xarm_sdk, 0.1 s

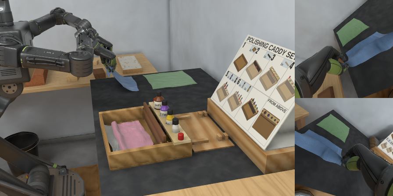R 467 -21 126, 1 5 -100, 100 -6 1, 0, tips 16 51 121, 15 65 124, 7 45 63, -10 43 56, -22 42 51. L 478 193 128, 1 -6 -100, -100 3 -1, 0, tips 19 -40 123, 20 -54 125, 7 -45 63, -11 -43 56, -22 -42 51. Base. Camera 356 -1533 591, 18 90 -39, 98 -22 -5
right.set_servo_cartesian([467.1, -21.0, 126.4, 179.6, -3.1, 86.8])
right.set_gripper_position(0)
right.move_thumb(16.2, 50.8, 121.4)
right.move_index(15.4, 64.6, 124.3)
right.move_middle(6.5, 44.6, 62.7)
right.move_ring(-10.0, 43.2, 55.8)
right.move_little(-21.8, 41.7, 50.9)
left.set_servo_cartesian([477.8, 192.8, 128.1, -179.4, -3.2, -91.9])
left.set_gripper_position(0)
left.move_thumb(19.0, -40.2, 122.8)
left.move_index(20.5, -54.4, 124.7)
left.move_middle(6.6, -45.5, 62.5)
left.move_ring(-10.5, -43.2, 55.7)
left.move_little(-21.9, -41.6, 51.1)
base.move(0.0, 0.0, 0.0)

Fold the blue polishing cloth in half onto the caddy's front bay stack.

right.set_servo_cartesian([478.6, -25.9, 146.7, 179.5, -3.1, 86.8])
right.move_thumb(16.9, 60.9, 116.7)
right.move_index(17.7, 49.7, 119.6)
right.move_middle(6.5, 44.4, 62.9)
right.move_ring(-10.1, 43.4, 55.6)
right.move_little(-21.5, 41.7, 50.9)
left.set_servo_cartesian([488.2, 188.0, 148.8, -179.2, -3.3, -91.6])
left.set_gripper_position(2)
left.move_thumb(17.6, -54.6, 117.0)
left.move_index(19.0, -39.3, 117.2)
left.move_middle(6.6, -45.5, 62.6)
left.move_ring(-10.8, -43.6, 55.5)
left.move_little(-21.4, -41.5, 51.3)
base.move(0.0, -0.1, 0.0)
